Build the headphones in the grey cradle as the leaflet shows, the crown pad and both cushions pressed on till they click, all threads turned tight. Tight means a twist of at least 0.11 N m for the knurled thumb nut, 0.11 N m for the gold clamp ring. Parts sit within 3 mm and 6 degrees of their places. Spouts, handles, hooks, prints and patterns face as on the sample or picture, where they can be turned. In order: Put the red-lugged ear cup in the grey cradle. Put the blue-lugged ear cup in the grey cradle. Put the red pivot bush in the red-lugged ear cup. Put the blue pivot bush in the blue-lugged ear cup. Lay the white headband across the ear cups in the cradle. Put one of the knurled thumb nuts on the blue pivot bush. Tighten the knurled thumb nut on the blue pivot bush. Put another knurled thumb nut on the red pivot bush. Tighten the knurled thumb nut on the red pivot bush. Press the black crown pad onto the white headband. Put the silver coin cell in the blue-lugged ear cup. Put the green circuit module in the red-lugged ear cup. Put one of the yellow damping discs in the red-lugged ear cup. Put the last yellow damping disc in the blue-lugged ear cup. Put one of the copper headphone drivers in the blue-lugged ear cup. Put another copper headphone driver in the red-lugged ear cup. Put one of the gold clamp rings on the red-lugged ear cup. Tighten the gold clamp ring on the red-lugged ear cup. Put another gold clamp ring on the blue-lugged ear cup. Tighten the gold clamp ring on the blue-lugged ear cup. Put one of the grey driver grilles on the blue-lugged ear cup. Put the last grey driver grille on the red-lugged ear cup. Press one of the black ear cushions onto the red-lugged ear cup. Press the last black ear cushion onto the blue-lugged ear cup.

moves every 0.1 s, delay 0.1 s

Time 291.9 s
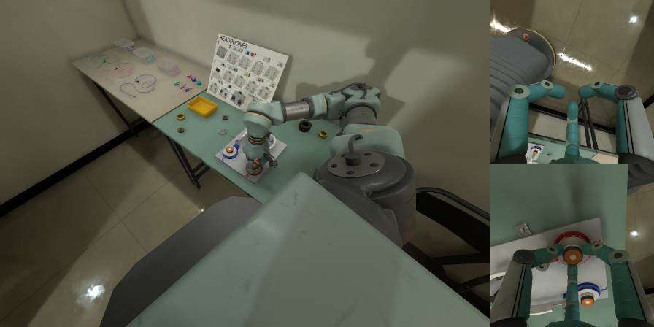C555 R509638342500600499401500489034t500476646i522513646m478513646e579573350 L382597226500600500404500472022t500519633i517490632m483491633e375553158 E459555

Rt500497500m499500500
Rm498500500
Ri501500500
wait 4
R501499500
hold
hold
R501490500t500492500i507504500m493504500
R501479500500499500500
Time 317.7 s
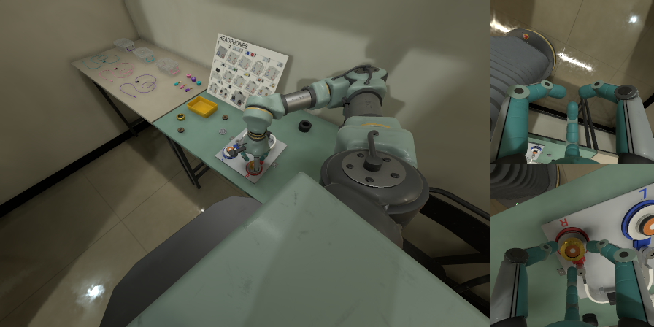C555 R509632342500600500486500599051t500467646i529517647m471516647e577562353 L382597226500600500404500472022t500519633i517490632m483491633e375553158 E459555

R501509500500440500500
R500510499500453500500
R500506499500472500500
R500503499
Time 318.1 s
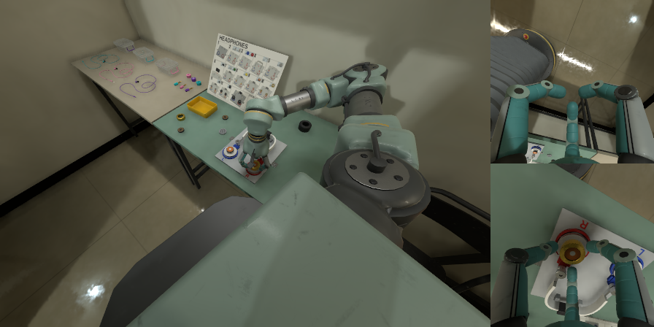C555 R509635342500600500423500564051t500467646i529517647m471516647e577561353 L382597226500600500404500472022t500519633i517490632m483491633e375553158 E459555

hold
hold
R501499500500500500500
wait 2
R501499499500502500500t500504500i496498500m504498500
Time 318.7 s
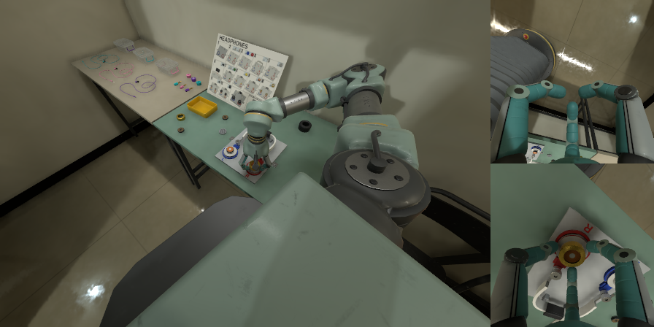C555 R509636342500600500416500555051t500467646i529517647m471516647e576561353 L382597226500600500404500472022t500519633i517490632m483491633e375553158 E459555

R501499499500505500500
R501499499500511500500t500505500i495498500m505498500
R500499499500519500500t500505500i495497500m505498500
R500499499500533500500t500504500i496497500m504497500
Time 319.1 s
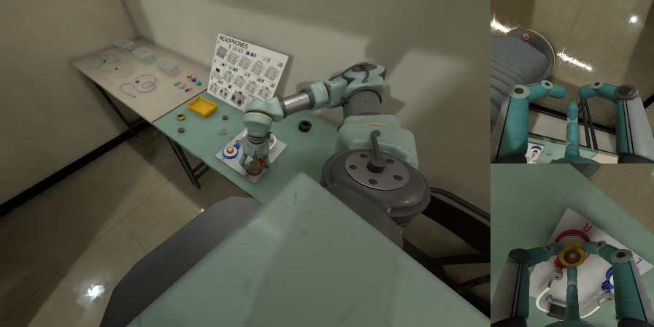C555 R509636342500600500421500561042t500471646i525515647m475515647e577562353 L382597226500600500404500472022t500519633i517490632m483491633e375553158 E459555

R500499499500547500500t500501500i499499500m501499500
R501499500500561500500t500504498i494497497m506496497
R501499500500569500500t500507497i489495495m510493495
R501499500501574500500t500510496i486494494m513492494e501506499
